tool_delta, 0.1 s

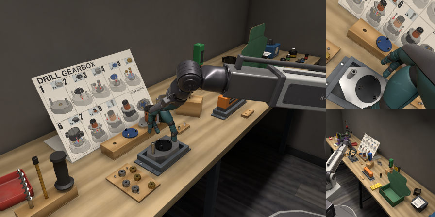R -8 484 722, 7 99 -14, -74 15 66, 78, tips 15 -5 123, 21 100 120, 4 76 121, -9 31 78, -18 32 70. Base. Camera 575, 0 48 88, 100 1 0

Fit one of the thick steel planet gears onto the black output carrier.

R500500500500500500515t500495500i503504499m502528501r500500499l500500500
